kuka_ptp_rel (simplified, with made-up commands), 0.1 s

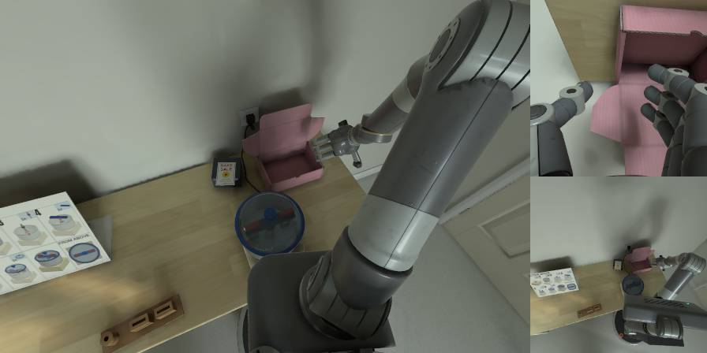R joints 33 30 9 122 -103 -23 -14, 595 -138 183, 48 20 -86, -32 95 4, 70, tips 0 -47 176, 30 46 178, 0 46 178, -30 45 178. Torso joints 885. Base. Head -4 57. Camera 10 152 901, 54 -4 -84, -7 -100 0

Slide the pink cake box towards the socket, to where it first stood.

PTP_REL {A1 -0.57, A2 -2.70, A3 -1.59, A4 0.80, A5 -2.35, A6 -2.15, A7 3.53}
GRIP(70.8)
